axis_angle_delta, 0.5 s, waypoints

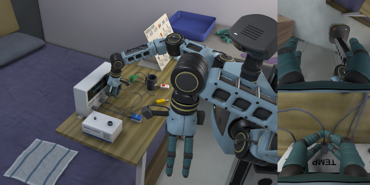R 580 -384 49, 10 -4 -99, 36 93 -1, 0, tips 19 -3 130, 19 6 132, -19 15 130, -19 -13 130. L 318 351 437, 0 0 -100, 0 -100 0, 112, tips 19 66 131, 19 -66 131, -19 -66 131, -19 66 131. Base. Camera 404 812 932, 2 -81 -58, -100 -6 4

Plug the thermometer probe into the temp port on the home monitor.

right position: 0.1 0.0 0.0; rotation: -0.06 -0.93 -0.36 0.4; gripper: 4.9; thumb: 0.0 -2.9 0.0; index: 0.0 2.6 -0.1; middle: 0.0 1.7 0.0; ring: 0.0 -1.8 0.1
left position: 0.5 -0.2 -0.1; rotation: 0.49 0.87 0.02 0.1
base: 0.0 0.0 0.0
